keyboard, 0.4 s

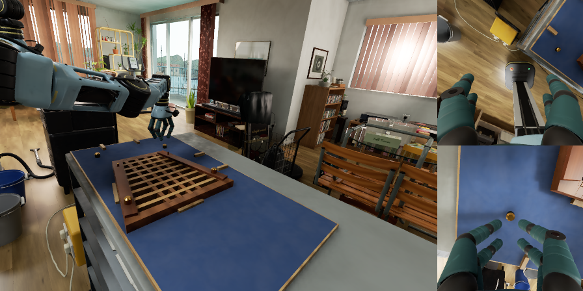R -223 308 888, 0 100 0, -51 0 -86, 25, tips 19 -21 131, 19 21 131, -19 20 131, -19 -21 131. L -646 109 742, 0 100 0, 97 0 -25, 112, tips 19 66 131, 19 -66 131, -19 -66 131, -19 66 131. Base. Camera 372, 3 35 94, 100 -8 0

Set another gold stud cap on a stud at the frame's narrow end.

R> f27
